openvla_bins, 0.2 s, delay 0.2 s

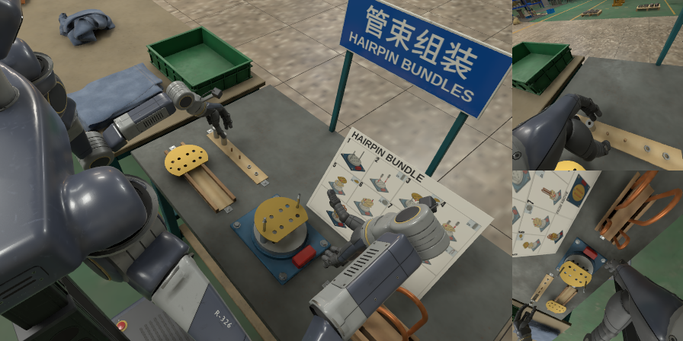R 155 111 752, -61 -36 70, 13 83 54, 96, tips 15 -36 106, 21 130 107, 4 131 108, -12 131 104, -30 124 85. L -109 -144 1222, 39 76 52, -21 63 -75, 46, tips 15 -16 125, 24 -78 125, 6 -77 125, -10 -40 66, -21 -39 60. Base. Camera 942, 1 -66 -76

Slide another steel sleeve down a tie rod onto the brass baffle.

128 128 128 128 128 128 255 128 128 128 128 128 128 128 128 128 128 128 128 128 128 128 124 125 136 136 131 130 123 128 128 128 128 128 128 128 128 128 128 128 128 128 128 128 128 128 128
